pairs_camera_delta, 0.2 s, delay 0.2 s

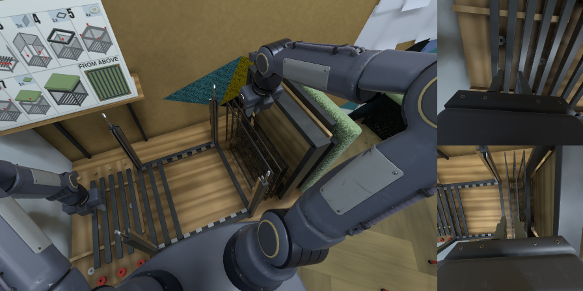R 109 -111 647, -8 36 93, 93 -32 21, 16. L -467 249 773, 0 57 82, 92 -31 22, 30. Base. Camera 881, 0 -58 -82

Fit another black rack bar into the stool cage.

R: position x=+0 y=+0 z=+0 rotation rx=-0.1 ry=+0.1 rz=+0.0 | L: position x=-44 y=+26 z=+14 rotation rx=+0.0 ry=-0.1 rz=+0.0 | base forward=+0 left=+0 turn_left=+0.0
